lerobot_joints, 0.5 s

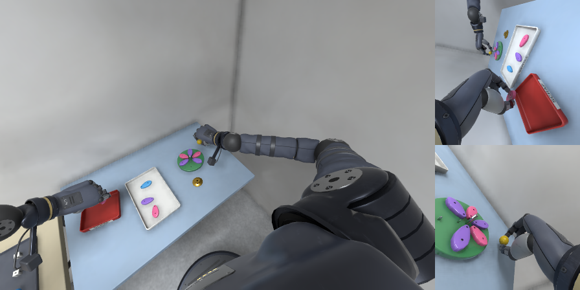R joints 28 57 -52 107 2 -30 47, 586 -248 35, 51 -2 -86, 78 42 46, 9, tips 16 30 124, 15 64 125, 6 45 63, -10 43 56, -22 42 51. L joints 80 62 -102 113 90 -27 -61, 506 175 72, 50 -4 -87, 8 100 0, 9, tips 14 -31 125, 15 -65 125, 7 -44 64, -10 -43 57, -22 -41 52. Torso joints 719. Base. Camera 115 -42 588, 55 -36 -75, -54 -84 0
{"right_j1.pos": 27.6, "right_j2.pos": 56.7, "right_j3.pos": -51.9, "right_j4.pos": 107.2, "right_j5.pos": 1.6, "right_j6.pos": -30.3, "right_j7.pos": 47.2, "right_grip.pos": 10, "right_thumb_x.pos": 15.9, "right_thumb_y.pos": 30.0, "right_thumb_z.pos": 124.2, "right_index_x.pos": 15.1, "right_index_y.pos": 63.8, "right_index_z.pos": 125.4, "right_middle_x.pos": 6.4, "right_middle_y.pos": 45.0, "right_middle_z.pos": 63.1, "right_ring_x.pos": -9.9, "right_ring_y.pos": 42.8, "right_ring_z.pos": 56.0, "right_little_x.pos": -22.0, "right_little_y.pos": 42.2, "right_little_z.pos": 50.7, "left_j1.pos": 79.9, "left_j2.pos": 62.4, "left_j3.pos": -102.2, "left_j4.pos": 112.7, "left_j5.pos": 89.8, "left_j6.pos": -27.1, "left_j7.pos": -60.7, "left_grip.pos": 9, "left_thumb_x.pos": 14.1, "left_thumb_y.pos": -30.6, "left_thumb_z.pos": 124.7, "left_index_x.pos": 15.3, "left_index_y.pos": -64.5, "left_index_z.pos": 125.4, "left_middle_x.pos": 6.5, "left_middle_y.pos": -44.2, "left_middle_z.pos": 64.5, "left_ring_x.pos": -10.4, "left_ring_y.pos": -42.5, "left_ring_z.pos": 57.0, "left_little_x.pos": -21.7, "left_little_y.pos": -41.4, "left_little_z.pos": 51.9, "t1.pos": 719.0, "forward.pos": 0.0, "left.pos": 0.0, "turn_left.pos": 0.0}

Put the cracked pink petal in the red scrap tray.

{"right_j1.pos": 27.6, "right_j2.pos": 56.7, "right_j3.pos": -51.9, "right_j4.pos": 107.3, "right_j5.pos": 1.5, "right_j6.pos": -30.5, "right_j7.pos": 47.2, "right_grip.pos": 0, "right_thumb_x.pos": 17.2, "right_thumb_y.pos": 44.0, "right_thumb_z.pos": 120.2, "right_index_x.pos": 17.8, "right_index_y.pos": 49.5, "right_index_z.pos": 121.0, "right_middle_x.pos": 6.4, "right_middle_y.pos": 45.1, "right_middle_z.pos": 63.2, "right_ring_x.pos": -10.0, "right_ring_y.pos": 42.7, "right_ring_z.pos": 55.9, "right_little_x.pos": -21.6, "right_little_y.pos": 42.2, "right_little_z.pos": 50.6, "left_j1.pos": 73.5, "left_j2.pos": 63.9, "left_j3.pos": -102.1, "left_j4.pos": 107.9, "left_j5.pos": 94.3, "left_j6.pos": -22.5, "left_j7.pos": -70.4, "left_grip.pos": 0, "left_thumb_x.pos": 14.4, "left_thumb_y.pos": -36.4, "left_thumb_z.pos": 123.5, "left_index_x.pos": 16.0, "left_index_y.pos": -59.2, "left_index_z.pos": 124.3, "left_middle_x.pos": 6.6, "left_middle_y.pos": -44.3, "left_middle_z.pos": 65.7, "left_ring_x.pos": -10.4, "left_ring_y.pos": -42.2, "left_ring_z.pos": 57.9, "left_little_x.pos": -21.0, "left_little_y.pos": -41.0, "left_little_z.pos": 52.9, "t1.pos": 719.0, "forward.pos": -0.1, "left.pos": 0.0, "turn_left.pos": 0.0}
